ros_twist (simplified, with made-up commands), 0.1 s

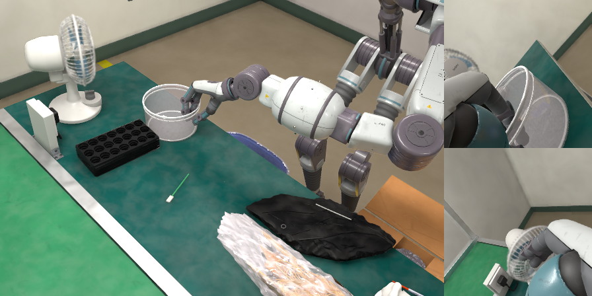R 683 -407 423, 74 32 -60, 24 -95 -20, 119, tips 21 -14 152, 30 130 154, 6 130 155. L 661 -246 76, 34 -22 -91, 2 97 -23, 1, tips 22 -46 153, 30 -68 155, 6 -67 154. Camera 1494 544 961, -59 -47 -66, -67 74 6

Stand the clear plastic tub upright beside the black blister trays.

right_twist: {linear: {x: 0.000, y: 0.000, z: 0.000}, angular: {x: 0.00, y: 0.00, z: 0.00}}
right_gripper: {position: 0.119}
right_thumb: {thumb_x: 0.000, thumb_y: 0.000, thumb_z: 0.000}
right_index: {index_x: 0.000, index_y: 0.000, index_z: 0.000}
right_middle: {middle_x: 0.000, middle_y: 0.000, middle_z: 0.000}
left_twist: {linear: {x: 0.000, y: 0.000, z: 0.000}, angular: {x: 0.00, y: 0.00, z: 0.00}}
left_gripper: {position: 0.002}
left_thumb: {thumb_x: -0.002, thumb_y: 0.011, thumb_z: -0.005}
left_index: {index_x: 0.001, index_y: -0.011, index_z: 0.000}
left_middle: {middle_x: 0.000, middle_y: 0.000, middle_z: 0.000}
